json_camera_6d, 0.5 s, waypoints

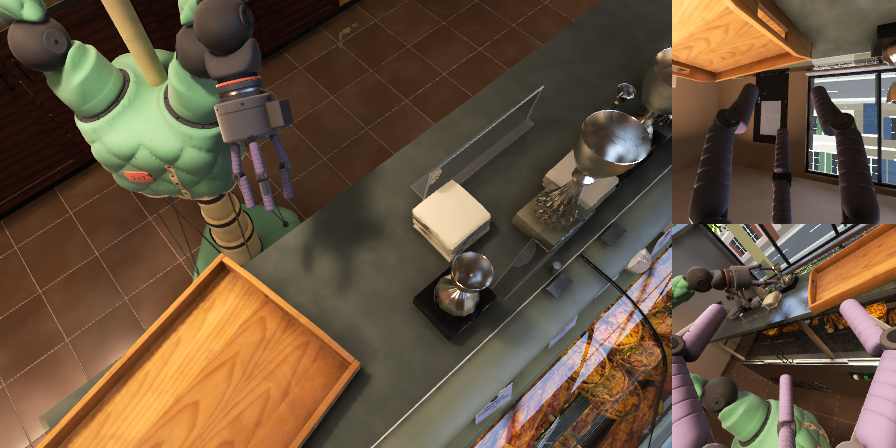R -587 -146 686, 92 36 -14, -38 88 -29, 102. L -100 -39 691, 21 94 27, 77 -33 55, 55. Camera 799, -4 -44 -90
{"right": {"position": [-0.587, -0.146, 0.686], "rotation": [-0.018, -0.317, -0.948, -0.384, 0.878, -0.286], "gripper": 0.102}, "left": {"position": [-0.100, -0.039, 0.691], "rotation": [-0.608, -0.091, 0.788, 0.766, -0.329, 0.553], "gripper": 0.055}}

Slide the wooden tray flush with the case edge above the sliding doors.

{"right": {"position": [-0.587, -0.145, 0.686], "rotation": [-0.019, -0.318, -0.948, -0.383, 0.878, -0.287], "gripper": 0.102}, "left": {"position": [-0.115, 0.036, 0.717], "rotation": [-0.009, -0.342, 0.940, 0.889, -0.434, -0.149], "gripper": 0.055}}
